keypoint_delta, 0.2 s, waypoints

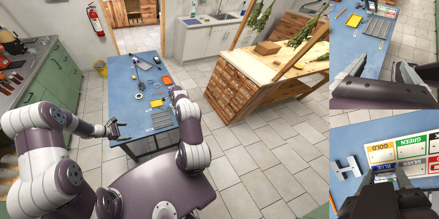R 96 823 666, 16 98 11, 35 5 -93, 59. L -247 662 318, 58 73 36, 45 8 -89, 94. Camera 845, 0 80 60, 100 0 0

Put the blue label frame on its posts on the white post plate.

R500500501498499504503499493 L500500500500500500500500500
